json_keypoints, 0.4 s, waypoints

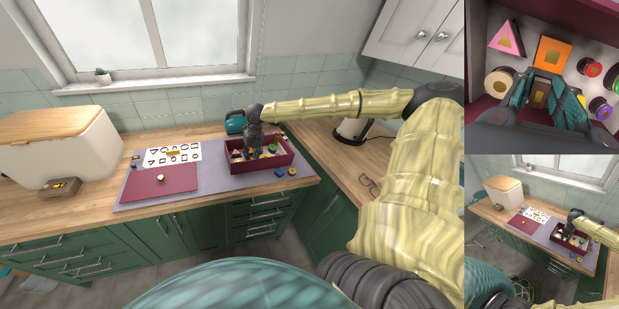R 633 -318 49, 0 0 -100, -13 -99 0, 36. Base. Head -20 42. Camera 129 -30 582, 69 -26 -67, -35 -94 0
{"arm": {"points": [632.9, -318.4, 169.3, 636.9, -290.8, 49.3, 629.4, -346.0, 49.3]}, "base": [0.0, 0.0, 0.000], "head": [-0.354, 0.736]}

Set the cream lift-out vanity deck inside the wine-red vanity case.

{"arm": {"points": [633.7, -318.8, 201.1, 637.8, -291.1, 81.2, 630.3, -346.3, 81.1]}, "base": [0.0, 0.1, 0.000]}
